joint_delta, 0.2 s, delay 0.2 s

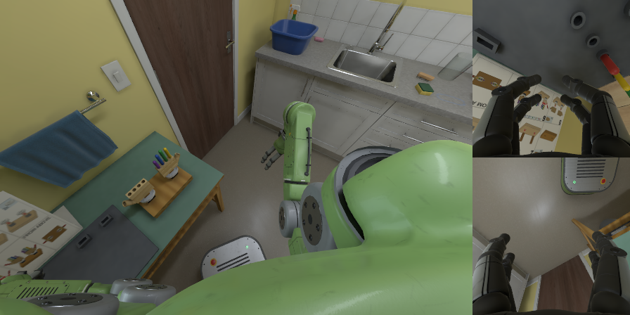R joints 26 -40 91 66 105 165 -11, 381 -341 218, 0 0 -100, 0 100 0, 126, tips 18 -74 147, 18 74 147, -18 74 147, -18 -74 147. L joints 66 -9 36 90 140 110 62, 259 643 140, 11 42 -90, -97 26 0, 32, tips 19 24 147, 18 -24 147, -18 -24 147, -18 24 147. Torso joints 736. Base. Camera 97 -24 810, 51 -20 -84, -36 -93 0

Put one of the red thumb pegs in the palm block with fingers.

Ri500500500m500500500r500500500 L594491469510487448592501t500500500i500500500m500500500r500500500 B500500500
